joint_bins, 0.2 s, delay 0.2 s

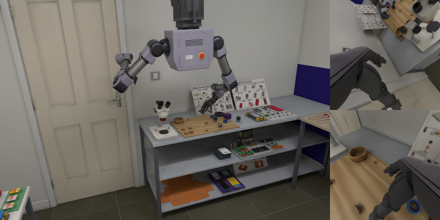R joints -4 25 79 66 -70 -27, 340 -316 880, -40 43 -81, 88 41 -22, 96, tips 15 -12 123, 26 103 125, 5 106 126, -16 106 122, -40 102 103. L joints 10 45 126 66 -94 -60, 455 352 1210, 34 25 -91, -10 97 22, 96, tips 15 9 124, 26 -102 125, 5 -102 125, -11 -40 66, -27 -38 59. Torso joints 762. Base. Camera -1539 681 1639, 90 -29 -33, -32 -95 -5

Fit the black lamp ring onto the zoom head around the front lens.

126 134 121 114 162 123 255 128 128 128 128 128 128 128 128 128 128 128 128 128 128 128 128 128 128 128 128 128 255 128 128 128 128 128 128 128 128 128 128 128 128 128 128 128 128 128 128 128
